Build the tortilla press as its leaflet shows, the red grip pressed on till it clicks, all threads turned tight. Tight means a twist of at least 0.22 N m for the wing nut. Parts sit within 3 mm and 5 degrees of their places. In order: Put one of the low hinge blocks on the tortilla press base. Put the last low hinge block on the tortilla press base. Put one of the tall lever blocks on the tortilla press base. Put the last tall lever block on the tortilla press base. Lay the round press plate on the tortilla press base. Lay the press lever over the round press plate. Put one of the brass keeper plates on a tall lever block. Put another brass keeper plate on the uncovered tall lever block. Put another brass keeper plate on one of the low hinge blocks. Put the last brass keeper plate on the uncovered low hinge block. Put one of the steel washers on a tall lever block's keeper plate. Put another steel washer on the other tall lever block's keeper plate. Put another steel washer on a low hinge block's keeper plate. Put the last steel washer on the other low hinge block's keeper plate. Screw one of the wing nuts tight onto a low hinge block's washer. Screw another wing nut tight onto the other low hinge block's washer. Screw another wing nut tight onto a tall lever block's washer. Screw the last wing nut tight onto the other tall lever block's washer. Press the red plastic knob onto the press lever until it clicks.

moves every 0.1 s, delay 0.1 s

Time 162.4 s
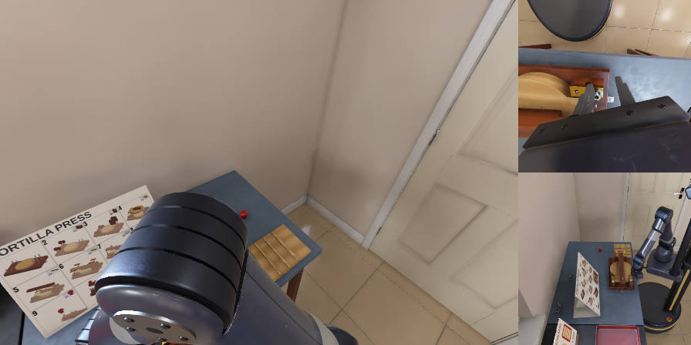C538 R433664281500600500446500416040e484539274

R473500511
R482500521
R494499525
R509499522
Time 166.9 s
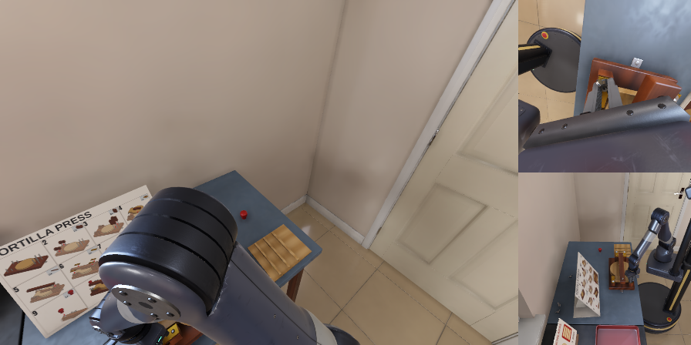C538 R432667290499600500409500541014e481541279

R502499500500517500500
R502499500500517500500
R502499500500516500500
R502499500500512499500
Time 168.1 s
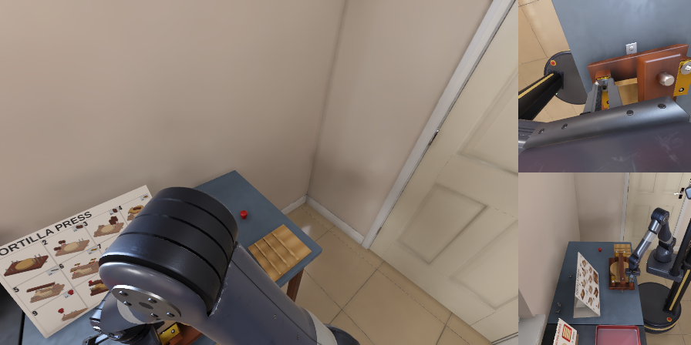C538 R432667290499600500434499575014e482541279

hold
hold
hold
hold
R501499500500500500516
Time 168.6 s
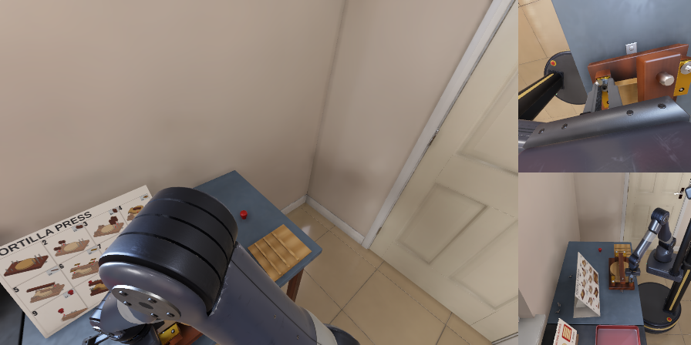C538 R432667290499600500434499575014e482541279

hold
hold
hold
hold
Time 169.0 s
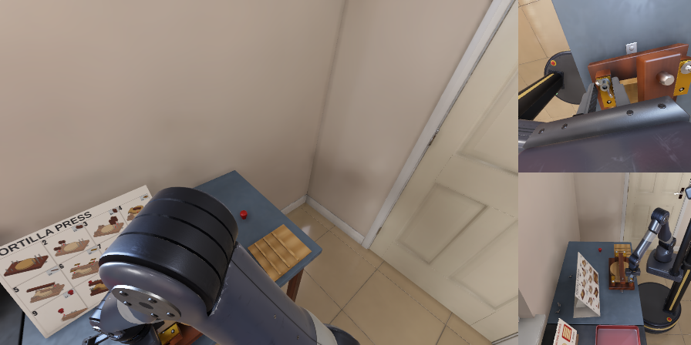C538 R432667290499600500434500575030e482541279

R500492500
R499481501
R495470503
R489462506500500500504
R484464508501500501500
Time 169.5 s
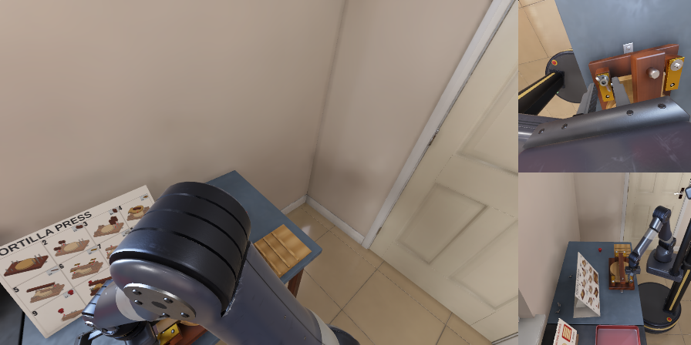C538 R431660290499600500434499575030e486538278

R480473510503500502516
R472479515506500505500
R463482519509499509517
R458486522511500511500
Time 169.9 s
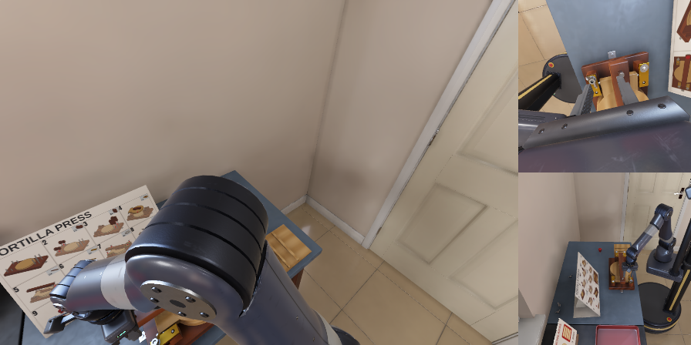C538 R421647295495600505434493575046e489537278

R455491523513500511518
R454496524513500511500
R454500524513500511517
R454504524512500511500
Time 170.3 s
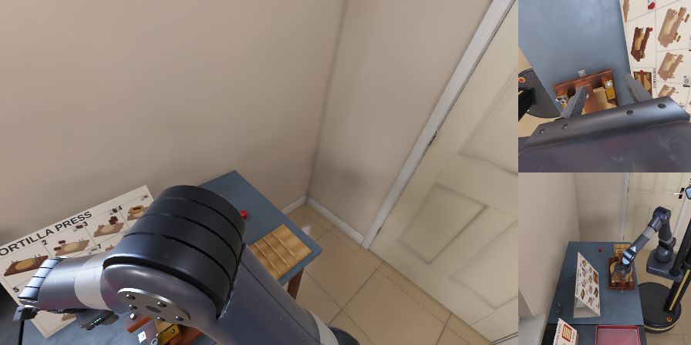C538 R402642306480595523437470571073e483540278

R453506523512499512515
R455508523512500511500
R456510522512500510510
R459511521510500509500
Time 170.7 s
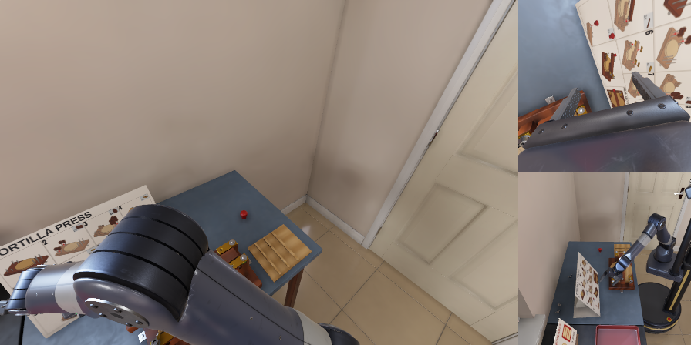C538 R381645316466585539443448564097e471549280

R465511518508500508500
R476508513506500506500
R487505507504499504500
R495502503
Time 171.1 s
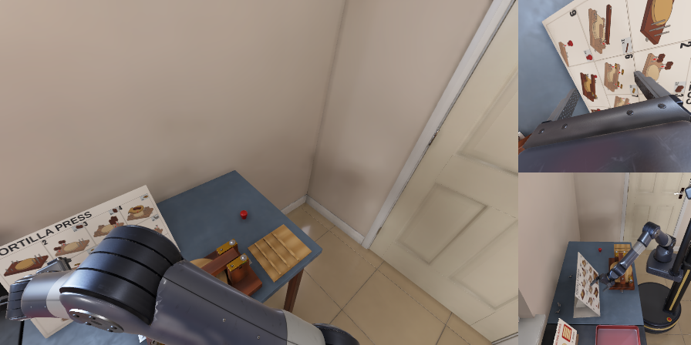C538 R366649324457576549450435557104e461559282

R499500501
hold
hold
B499501500
B493508500
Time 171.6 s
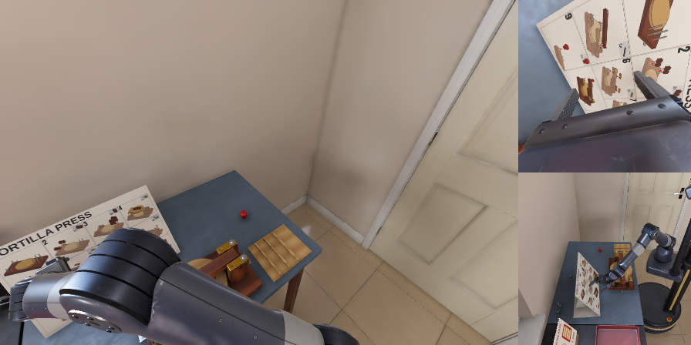C538 R364650325455574550451433555104e460561282

B484519500
B475531500
B468539500
B464542500
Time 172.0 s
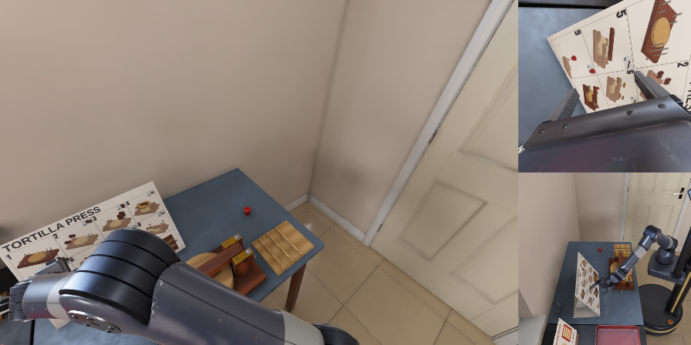C538 R364650324455574550451433555104e460561281

B464542500
B467539500
B473533500
B480524500
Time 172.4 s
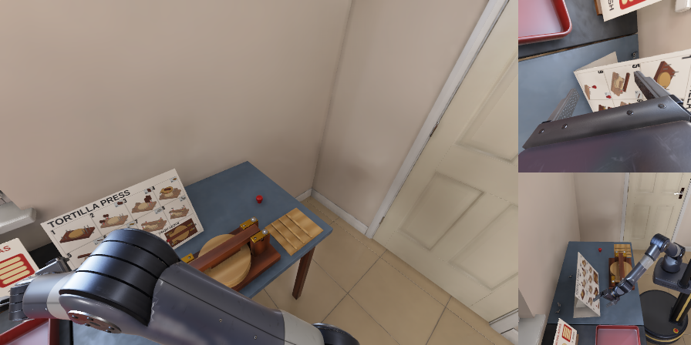C538 R364650325455574550450433555104e461561282

B490511500
hold
hold
hold
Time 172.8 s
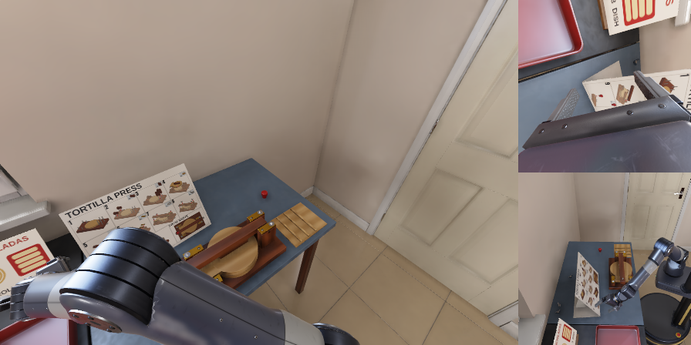C538 R365649325455574550451433555104e461560282

hold
hold
hold
R493498507
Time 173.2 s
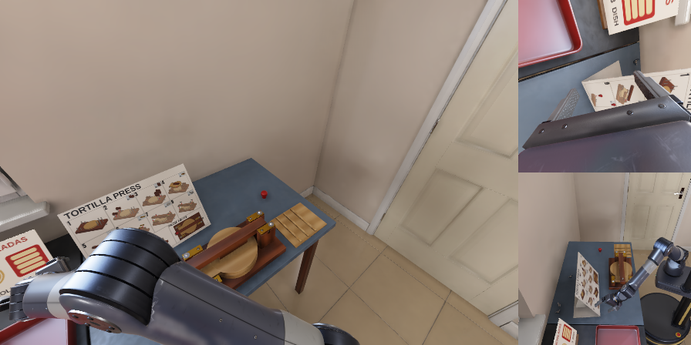C538 R364650325455574550450433555104e460561282

R484498515
R478499523
R474499527
R472501529
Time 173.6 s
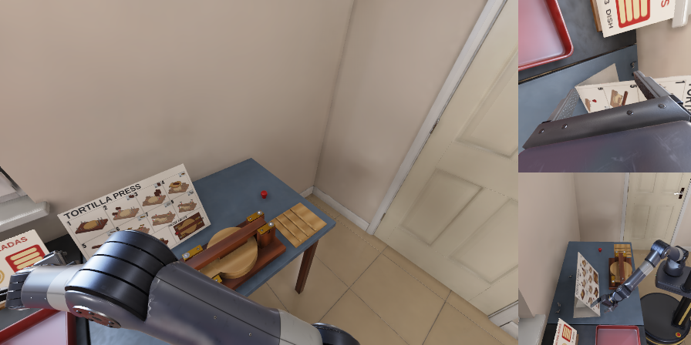C538 R359649329456574550450433555104e457566285

R473505529
R477509527
R482512523500501501500
R489511516
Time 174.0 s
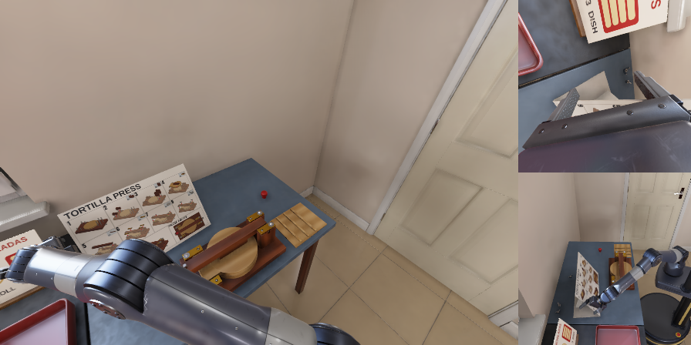C538 R346652343456575550450434556104e450582292

R495506508
R498502502
hold
hold
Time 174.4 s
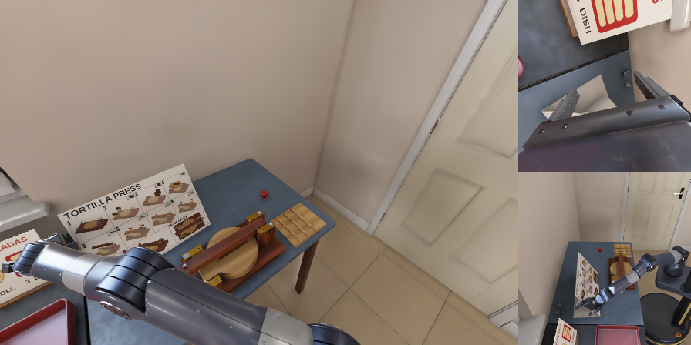C538 R343655348456575550451433556104e447591294

hold
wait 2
R502498499
hold
R501498499
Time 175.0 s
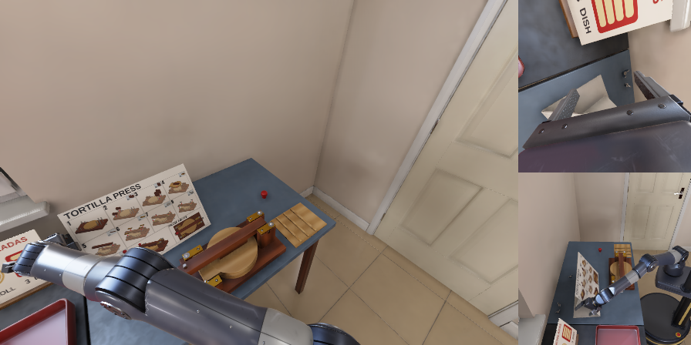C538 R343656348456574550451433556104e447591294

hold
hold
hold
R503499501
R505499503
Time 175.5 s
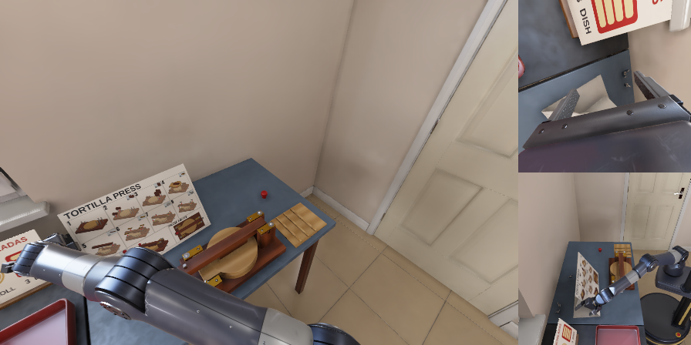C538 R343655348456574550451433556104e447591294

R506498504
R505498504
R505499503
R505500503
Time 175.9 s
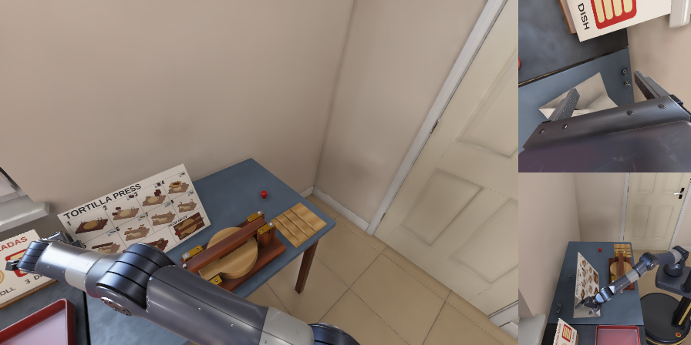C538 R344655349456574550451433556104e448589295

R506499503
R506498504
R505498503
R505499503
